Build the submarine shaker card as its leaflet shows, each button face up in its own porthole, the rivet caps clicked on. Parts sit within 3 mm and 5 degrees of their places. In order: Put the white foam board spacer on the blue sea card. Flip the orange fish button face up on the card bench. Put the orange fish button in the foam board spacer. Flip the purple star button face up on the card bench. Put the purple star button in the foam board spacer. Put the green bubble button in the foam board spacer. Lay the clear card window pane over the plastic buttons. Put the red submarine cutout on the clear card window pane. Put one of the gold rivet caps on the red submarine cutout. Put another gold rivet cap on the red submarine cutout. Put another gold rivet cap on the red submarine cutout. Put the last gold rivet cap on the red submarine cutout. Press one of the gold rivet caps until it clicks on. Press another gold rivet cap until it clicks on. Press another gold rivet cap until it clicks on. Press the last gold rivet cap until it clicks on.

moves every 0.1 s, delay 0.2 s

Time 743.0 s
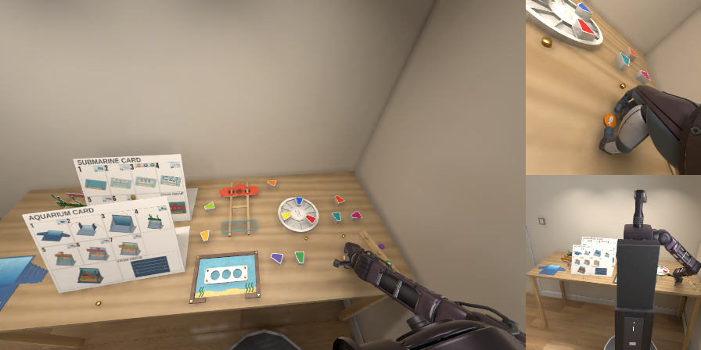C545 R580692325500600500530500595017t514519590i514560591m505537562r491534556l482533550e594606254

Ri499502502
hold
hold
R499501499
hold
R499502499
Ri499503501
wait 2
Rt501505500i500496501
Ri501495500
hold
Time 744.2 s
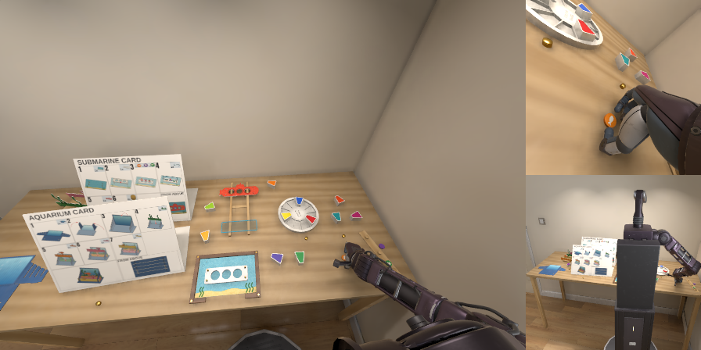C545 R579692324500600500530500595018t513518590i514561591m505537562r491534556l482533550e594606254

R499501499i500495500
Rt500501500i500496501
Rt500498500i500496501
R499501499t500496500i501496500
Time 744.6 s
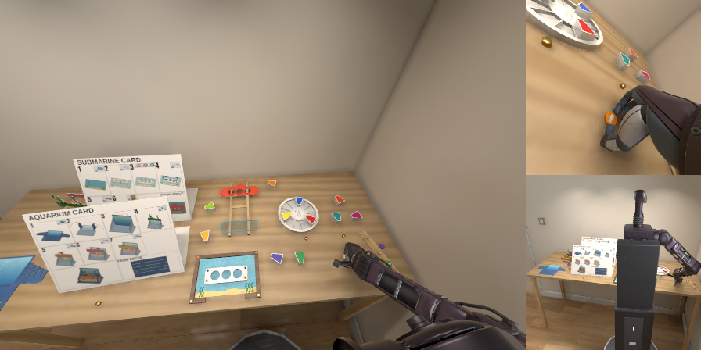C545 R579692324500600500530500595011t514523590i515555591m505537562r491534556l482533550e594606254

Ri501495500
hold
R499501499i500496501
Rt500503500i500499500r500500499l500500499
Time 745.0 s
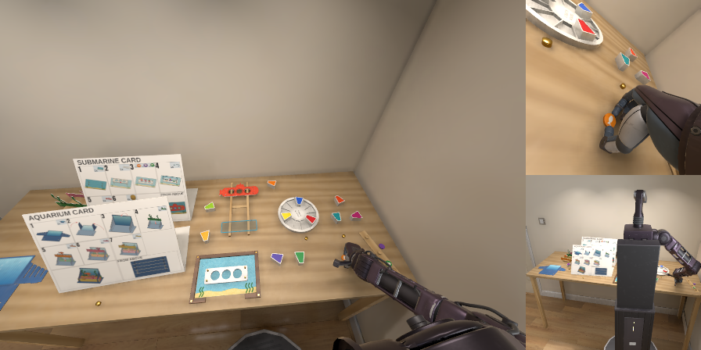C545 R579692324500600500530500595012t514519590i515550591m505537562r491534556l482533550e593606254

Rt500506499i500498499m500500497r500500497l500500498
R499502499
Ri500496498r500500498l500500498
Ri501495498m500500497r500500498l501500498
Rr500500498
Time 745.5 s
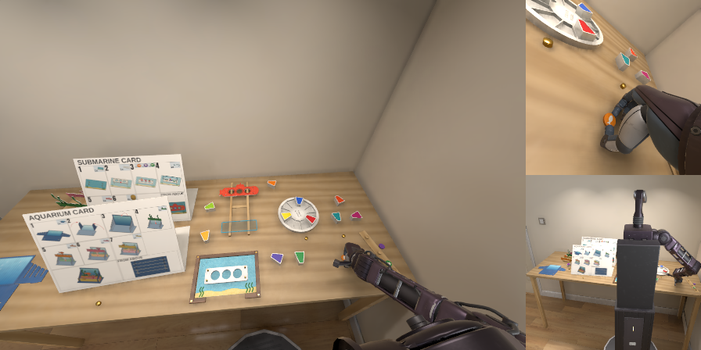C545 R579692324500600500530500595009t514522591i515551591m505537560r491534553l482533549e594606254

Rm500500497r500500498l500500498
R499499501
R500496500m500500498r500501498l500500498
R496490500i501495498m500500498l500501498
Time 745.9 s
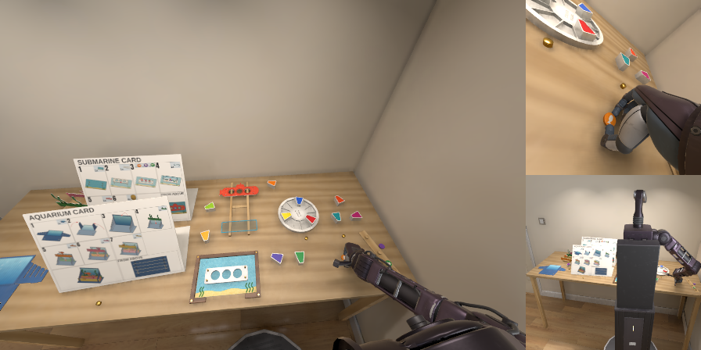C545 R579692324499600500530500595009t514522591i515551591m506537557r492534551l482533547e594606254

R488481498500499500500t500500499i501496499m500500499l500501499
R474478497500497500500m500500501r500501500
R460484495500494499500l501500501
R450492494500492499500m500500502r500500501
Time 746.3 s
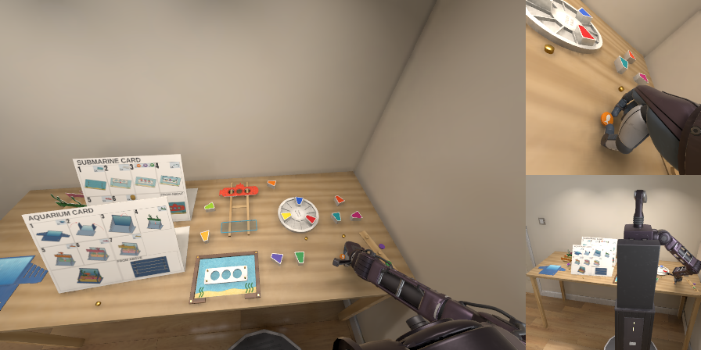C546 R577688324500600500530500596008t514523591i515550592m506537555r492534549l482534544e595603253

R446497493500492500500
R446500493500492501500e483517503
R446500493500491500500
R446500494500491500500
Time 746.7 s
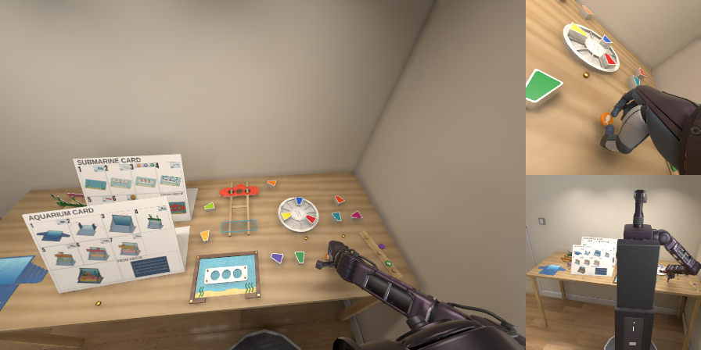C546 R559683322500600500520500598009t514522591i516550592m506537557r492535550l482534545e592607252

R446500493500492500500
R446500493500492500500
R446500493500491500500e473517507
R446500494500491500500e471516508
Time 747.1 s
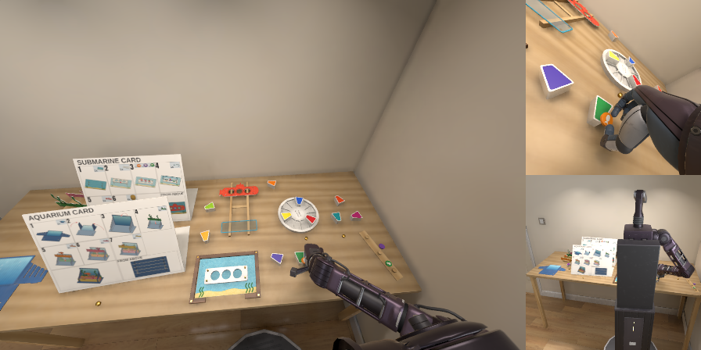C546 R537683319500600500508500600009t514522591i516550592m506537557r492535550l482534545e583615254

R447501494499492500500e469515507
R446501493499492500500e467514506
R446500493500492500500e466513507
R446500493500492500500e465511507
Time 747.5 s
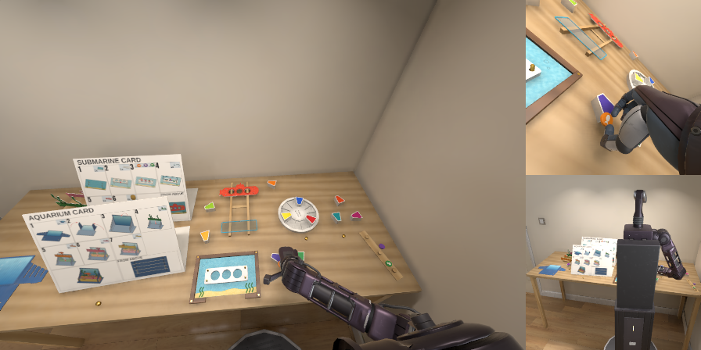C546 R515684316501600500496500600009t514522591i516550592m506537557r492535550l482534545e570623256

R446500493500492500500
R446500493500491500500
R447500493500491500500
R446500493500491501500
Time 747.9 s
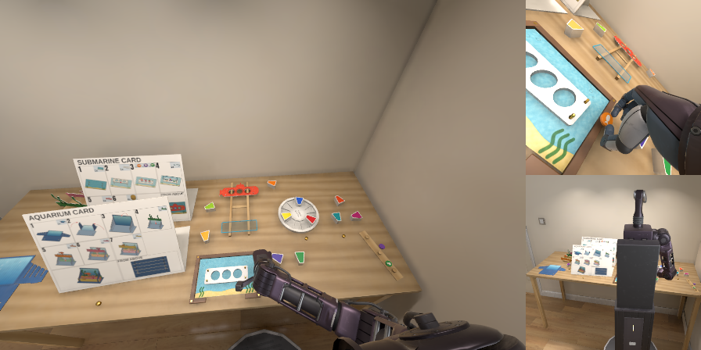C545 R493684314501600500484501599009t514522591i516550592m506537557r492535550l482534545e555627259

R446500493500492501500e461501508
R450504494500493500500e462499508
R460512495500495500500e466498505
R473515496500497500500t500502499i500497498
